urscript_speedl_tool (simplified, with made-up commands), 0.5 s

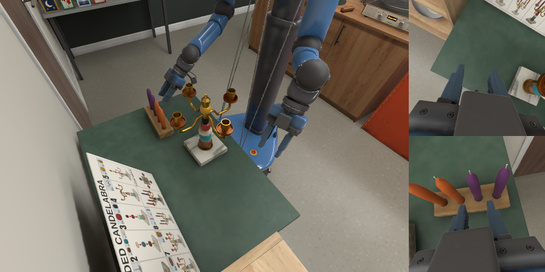R -185 653 781, -58 75 -34, -51 0 86, 35. L 195 507 376, -33 87 -37, -75 -1 66, 43. Base. Camera 1519, 0 77 64, 100 0 0

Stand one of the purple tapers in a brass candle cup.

right: speedl(in_tool([-0.055, 0.000, 0.062, 0.00, 0.00, 0.00]), a=5)
right: rq_move(161)
left: speedl(in_tool([-0.041, 0.000, 0.072, 0.00, 0.00, 0.00]), a=5)
left: rq_move(137)
set_base([0.000, 0.000, 0.000])
